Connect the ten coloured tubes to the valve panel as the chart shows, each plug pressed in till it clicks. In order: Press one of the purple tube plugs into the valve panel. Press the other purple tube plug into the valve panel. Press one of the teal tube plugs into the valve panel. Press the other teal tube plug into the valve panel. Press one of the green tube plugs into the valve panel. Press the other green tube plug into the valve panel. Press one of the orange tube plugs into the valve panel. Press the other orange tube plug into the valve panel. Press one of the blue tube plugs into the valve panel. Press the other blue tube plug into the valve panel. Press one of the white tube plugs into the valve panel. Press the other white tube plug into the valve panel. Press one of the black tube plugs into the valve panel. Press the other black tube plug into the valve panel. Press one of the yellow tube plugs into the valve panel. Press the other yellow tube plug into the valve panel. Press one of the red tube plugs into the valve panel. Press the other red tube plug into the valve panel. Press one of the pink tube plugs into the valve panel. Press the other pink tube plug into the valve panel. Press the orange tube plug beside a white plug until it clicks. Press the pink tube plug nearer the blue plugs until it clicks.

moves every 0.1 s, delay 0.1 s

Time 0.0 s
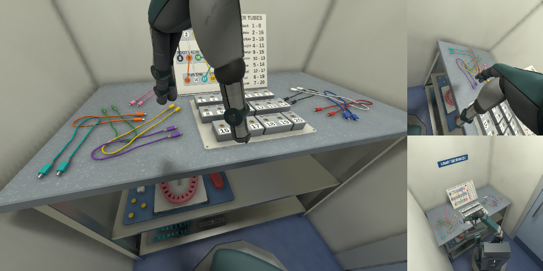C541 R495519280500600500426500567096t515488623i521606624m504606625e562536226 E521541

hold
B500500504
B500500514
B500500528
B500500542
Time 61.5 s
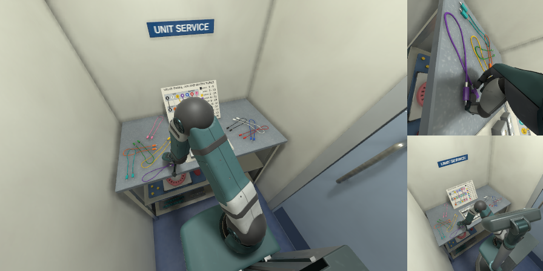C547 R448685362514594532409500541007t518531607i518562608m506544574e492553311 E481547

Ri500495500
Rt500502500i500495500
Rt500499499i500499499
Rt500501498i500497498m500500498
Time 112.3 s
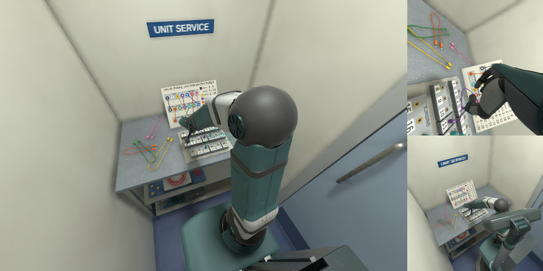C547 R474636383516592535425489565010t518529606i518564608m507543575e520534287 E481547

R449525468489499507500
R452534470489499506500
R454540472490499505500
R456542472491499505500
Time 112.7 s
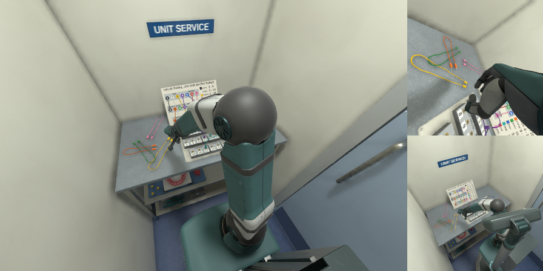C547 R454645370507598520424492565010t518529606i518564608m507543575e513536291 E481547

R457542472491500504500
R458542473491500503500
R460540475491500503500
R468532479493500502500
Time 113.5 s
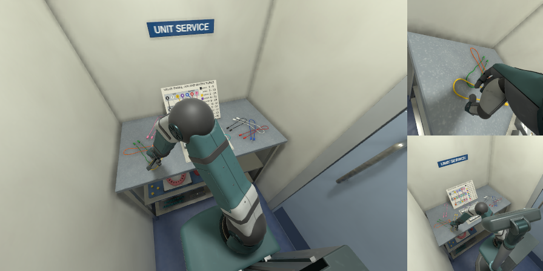C547 R427672353500600500424500566010t518529606i518564608m507543575e491548302 E481547

hold
R497509497
R495519495500499500500
R495525494500498500500
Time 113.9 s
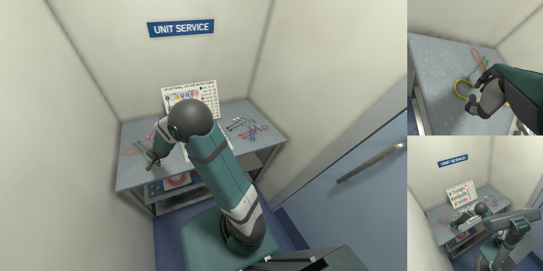C547 R426673352500600500425500566010t518529606i518564608m507543575e490549302 E481547

R495525494
R497522496500499500500
R499518498
R500510499
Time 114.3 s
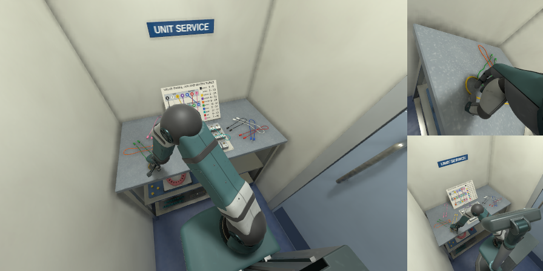C547 R425683350500600500423500564010t518529606i518564608m507543575e484555306 E481547

R500503500
hold
Rt500505500i500496501
hold
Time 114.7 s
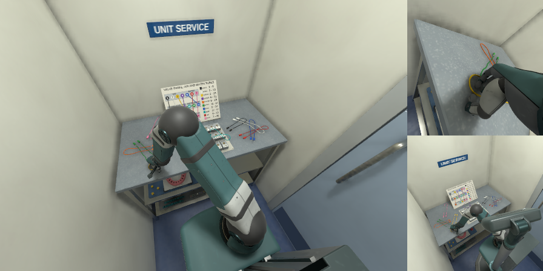C547 R425686350500600500423500564010t518529606i518564607m507543575e483556307 E481547

Ri500496500
Ri500495500
Rt500501500i501495500
Rt500501500
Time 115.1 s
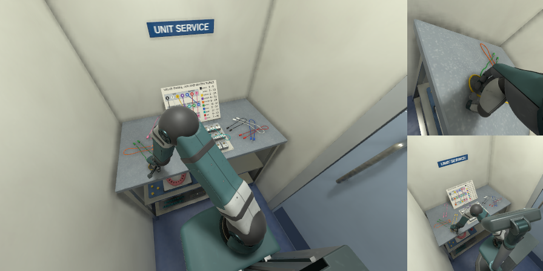C547 R425686350500600500423500564003t518534606i518560608m507543575e483556306 E481547

Rt500502500i500495500
Rt500503500i500495500
Rt500503500
Rt500503500i500497500
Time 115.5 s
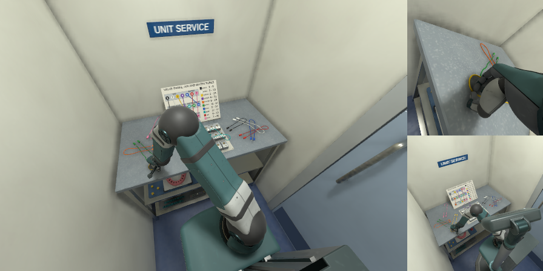C547 R425686350500600500423500564000t518536607i519554607m507543575e483556307 E481547

Rt500504500i501496500
Rt500504500
Rt500505499i501495499
Rt500503498i500498498m500500499
Rt500506496i500495496m500500497
R500500500t501508495i501493495
R500490500m500500497
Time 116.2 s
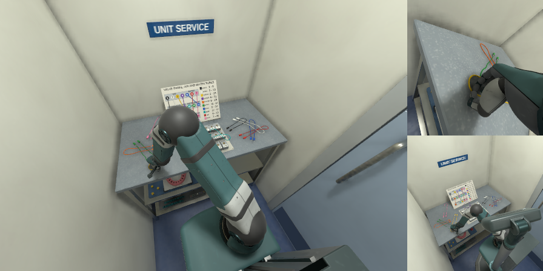C547 R425685350500600500423500564000t518538607i519552608m507543574e483556306 E481547

R500477500m500500497
R500466500m500500497
R500460500m500500497
R500458500m500500497
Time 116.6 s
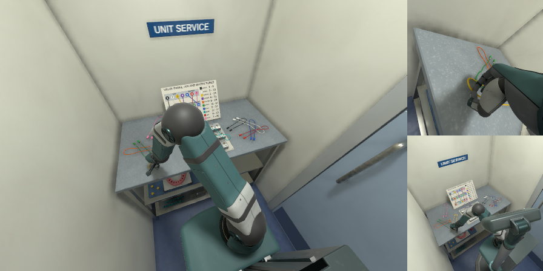C547 R425677350500600500423500564000t518538607i519552608m507544570e487551303 E481547

R500457500m500500497
R500457500m500500497
R500457500m500500497
R500457500m500500497
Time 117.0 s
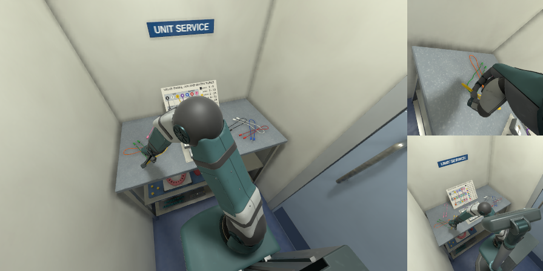C547 R425660350500600500423500564000t518538607i519552608m507544566e496543295 E481547

R500457500m500501498
R500455500
R500454500m500501499
R500452500
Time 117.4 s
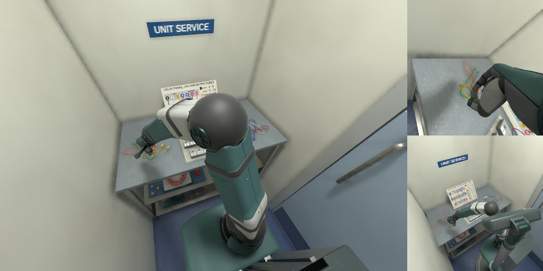C547 R425641349500600500423500564000t518538607i519552608m507544563e505538288 E481547

R500451500
R500450500
R500450500
R500450500
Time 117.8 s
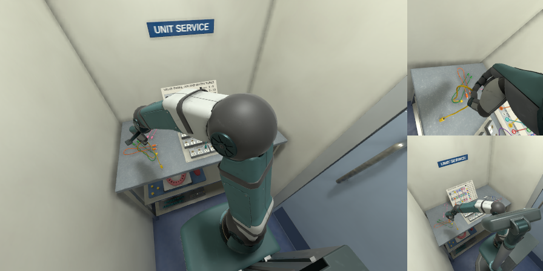C547 R425621349500600500423500564000t518538607i519552608m507545563e512534282 E481547

R500450501
R500451501
R500452500
R500460500
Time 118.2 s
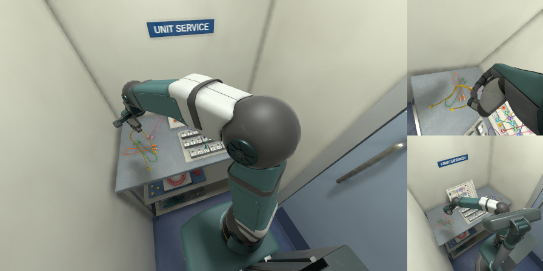C547 R425600350500600500423500564000t518538607i519552608m507545563e517533278 E481547

R500471500
R500485500
R500494500
hold
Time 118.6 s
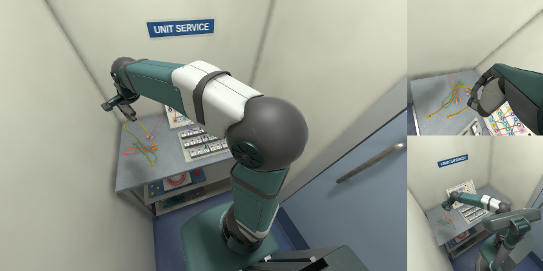C547 R425588349500600500423500564000t518538607i519552608m507545563e518533278 E481547

hold
hold
hold
hold
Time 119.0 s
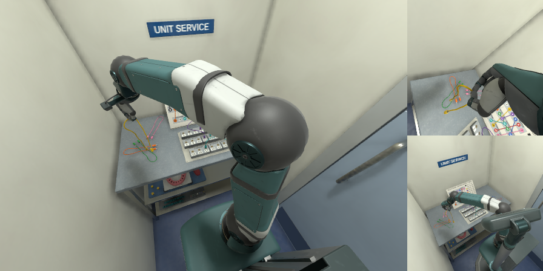C547 R425587349500600500423500564000t518538607i519552608m507545563e518533278 E481547

hold
R500500500
hold
hold
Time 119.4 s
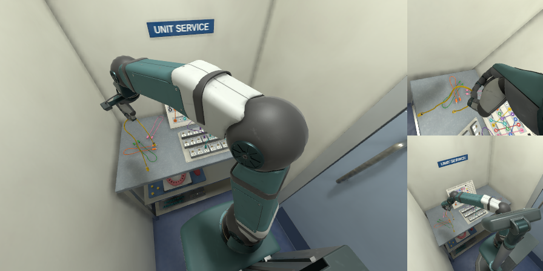C547 R425587349500600500423500564000t518538607i519552608m507545563e518533278 E481547

R500500500
hold
hold
hold
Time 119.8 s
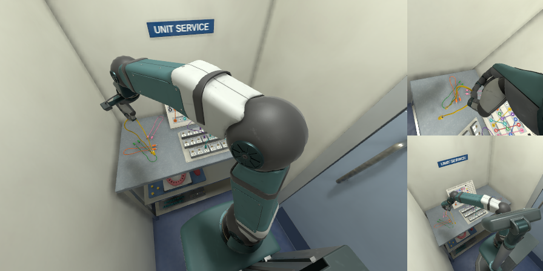C547 R425587349500600500423500564000t518538607i519552608m507545563e518533278 E481547

hold
hold
hold
hold
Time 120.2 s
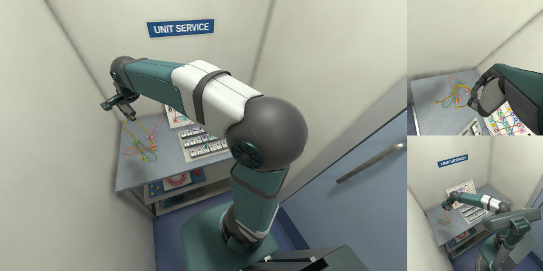C547 R425587349500600500423500564000t518538607i519552608m507545563e518533278 E481547

hold
hold
hold
hold
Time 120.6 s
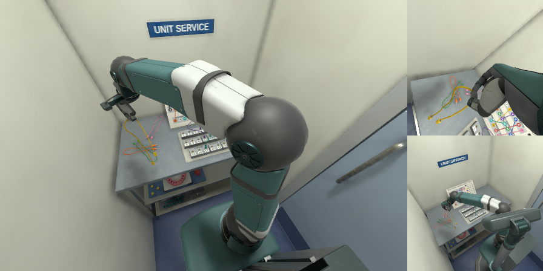C547 R425587349500600500423500564000t518538607i519552608m507545563e518533278 E481547

hold
hold
hold
hold
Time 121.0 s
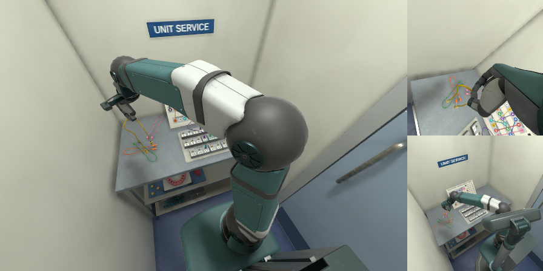C547 R425587349500600500423500564000t518538607i519552608m507545563e518533278 E481547

hold
hold
hold
hold
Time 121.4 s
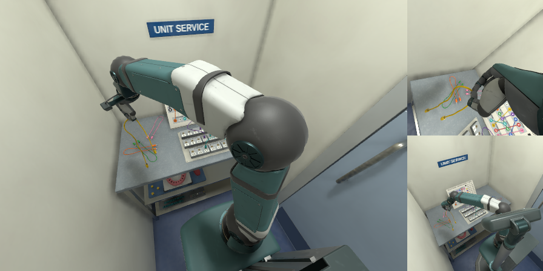C547 R425587349500600500423500564000t518538607i519552608m507545563e518533278 E481547

hold
hold
hold
hold
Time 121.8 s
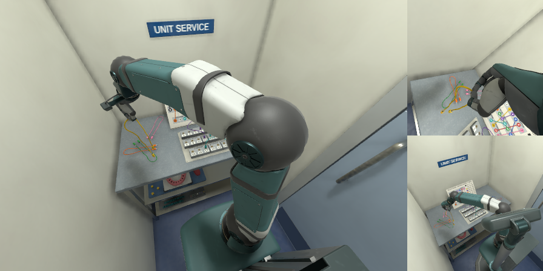C547 R425587349500600500423500564000t518538607i519552608m507545563e518533278 E481547

hold
hold
hold
hold
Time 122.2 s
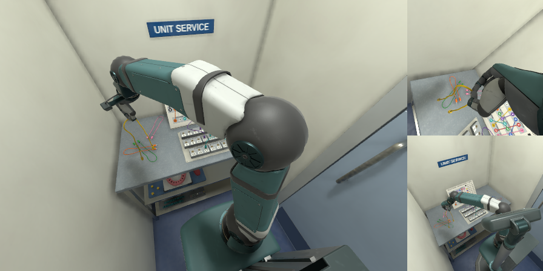C547 R425587349500600500423500564000t518538607i519552608m507545563e518533278 E481547

hold
hold
hold
hold
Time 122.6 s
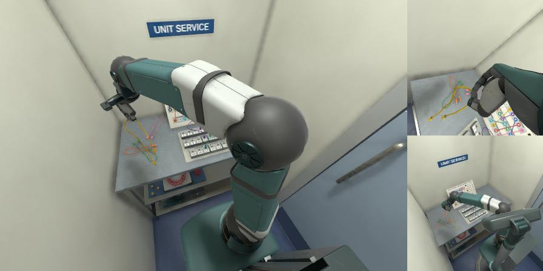C547 R425587349500600500423500564000t518538607i519552608m507545563e518533278 E481547

hold
hold
hold
hold
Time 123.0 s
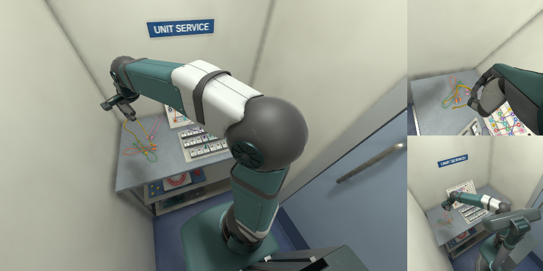C547 R425587349500600500423500564000t518538607i519552608m507545563e518533278 E481547

hold
hold
hold
hold
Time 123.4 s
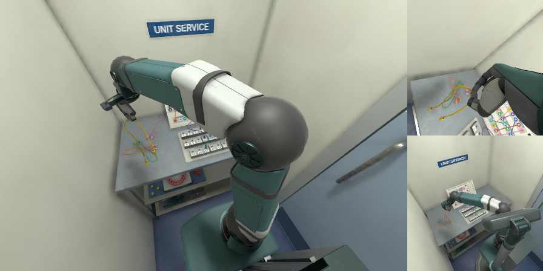C547 R425587349500600500423500564000t518538607i519552608m507545563e518533278 E481547

hold
hold
hold
hold
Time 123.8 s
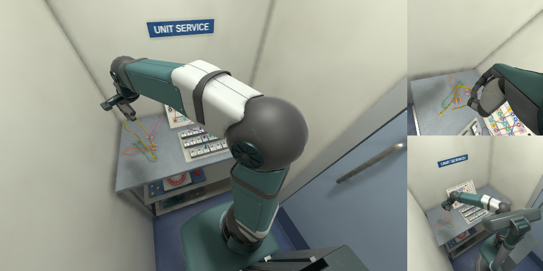C547 R425587349500600500423500564000t518538607i519552608m507545563e518533278 E481547

hold
hold
hold
hold
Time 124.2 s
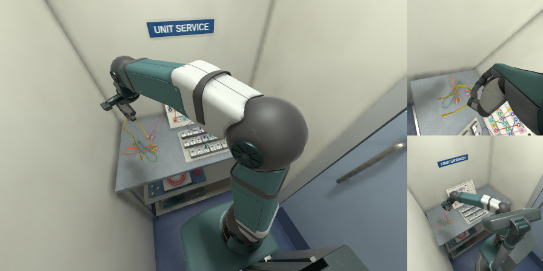C547 R425587349500600500423500564000t518538607i519552608m507545563e518533278 E481547

hold
hold
hold
hold
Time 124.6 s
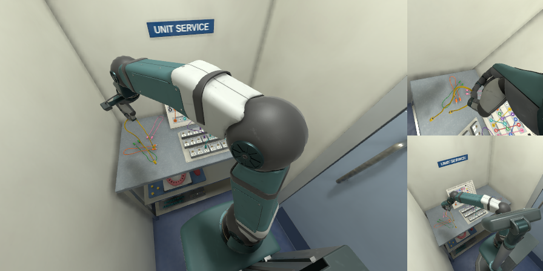C547 R425587349500600500423500564000t518538607i519552608m507545563e518533278 E481547

hold
hold
hold
hold
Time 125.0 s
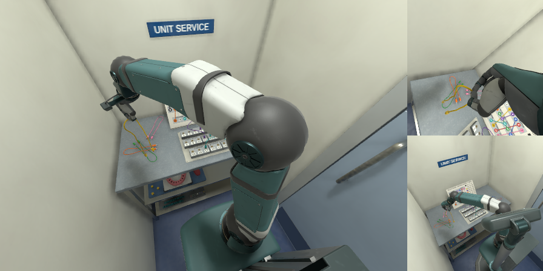C547 R425587349500600500423500564000t518538607i519552608m507545563e518533278 E481547

hold
hold
hold
hold
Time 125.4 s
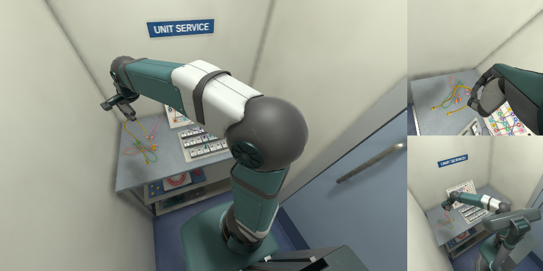C547 R425587349500600500423500564000t518538607i519552608m507545563e518533278 E481547

hold
hold
hold
hold
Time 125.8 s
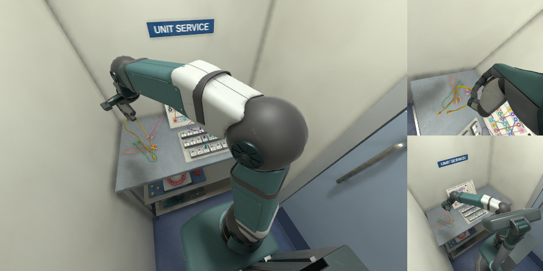C547 R425587349500600500423500564000t518538607i519552608m507545563e518533278 E481547

hold
hold
hold
hold
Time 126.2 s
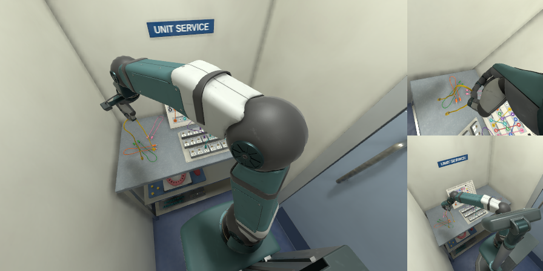C547 R425587349500600500423500564000t518538607i519552608m507545563e518533278 E481547

hold
hold
hold
hold
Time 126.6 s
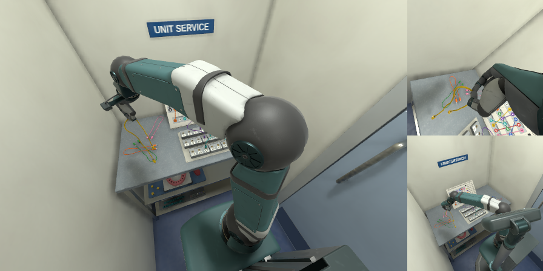C547 R425587349500600500423500564000t518538607i519552608m507545563e518533278 E481547

hold
hold
hold
hold
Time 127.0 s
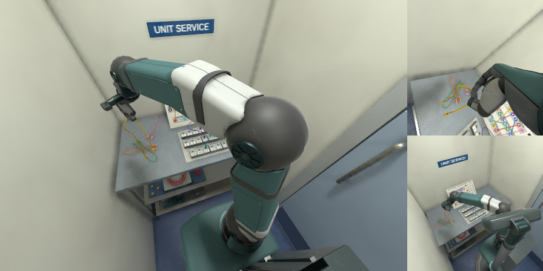C547 R425587349500600500423500564000t518538607i519552608m507545563e518533278 E481547

hold
hold
hold
R511507502500502500500
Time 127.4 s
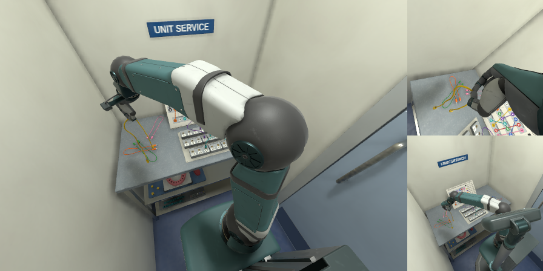C547 R425587349500600500423500564000t518538607i519552608m507545563e518533278 E481547

R523515504500504500500
R534523506500506500500
R539529507500507500500
R532539505500506500500
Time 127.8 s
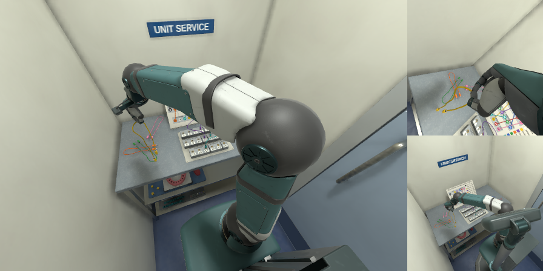C547 R433593351500600500426500568000t518538607i519552608m507545563e522532275 E481547

R520547501
R500549497500499499500
R484548493500496500500
R474547491500494500500
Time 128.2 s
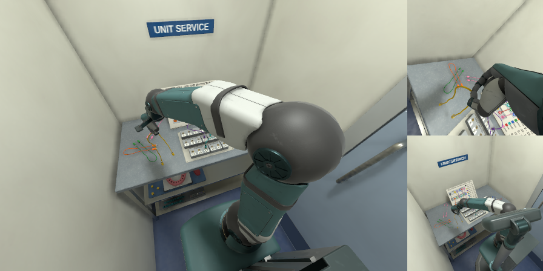C547 R440611351500600500430500571000t518538607i519552608m507545563e523532274 E481547

R471547489500493500500
R470546488500493500500
R469545487500493501500
R468545487500494501500
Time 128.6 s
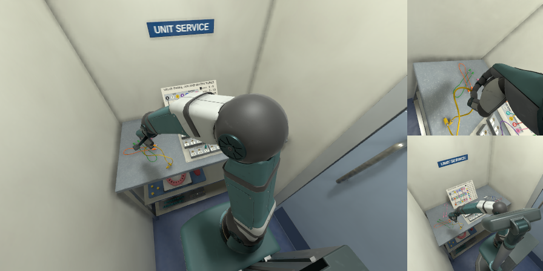C547 R429631347501600500424501564000t518538607i519552608m507545563e512534282 E481547

R468545487500494501500
R469544487500494500500
R469542487500494501500
R469540487500494501500
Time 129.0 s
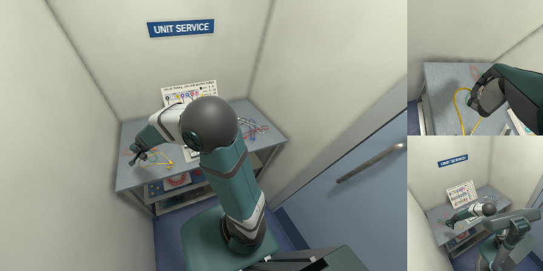C547 R417649342501600500418501557000t518538607i519552608m507545563e498540290 E481547

R469540487500495501500
R469539487500495501500
R469539488500495501500
R469539488500495501500
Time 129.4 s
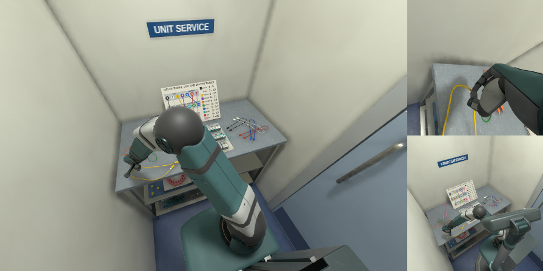C547 R405666337500600499414501551000t518538607i519552608m507545563e484550295 E481547

R471538488500495501500
R479532491
R488524494500498501500
R495513498
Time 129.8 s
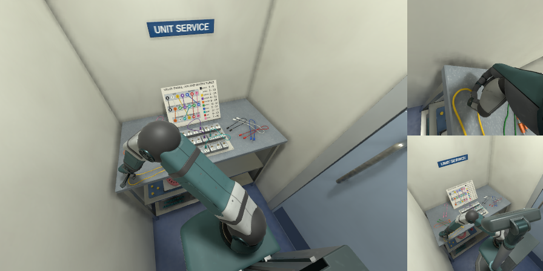C547 R394682333500600500411501546000t518538607i519552608m507545563e472561298 E481547

R499505499
hold
hold
hold
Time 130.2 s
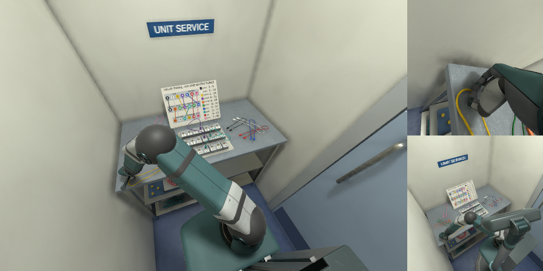C547 R393685332500600500411500545000t518538607i519552608m507545563e469564298 E481547

Rt500501499i500501499m500499502
Rt498487503i497516503m499499506
Rt497477503i496527503m500497509
Ri497526502m500499506
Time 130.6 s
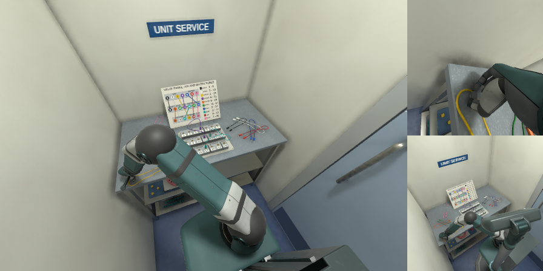C547 R393685332500600500411500545003t517533608i518559609m506544566e469564298 E481547

R500501500t498483501i498519500m500500506
Rt500488499i499512499
Rt500491499
R501500500t500493499i499504500
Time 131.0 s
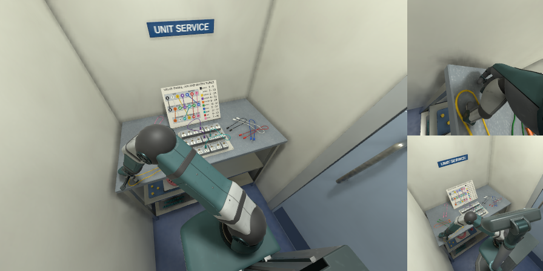C547 R392685333500600500411500545035t515513609i515583610m506543573e469564298 E481547

R501490500
R500478500t500499500i500498501
R500467500t500504501i500496501
R500463500i500495501
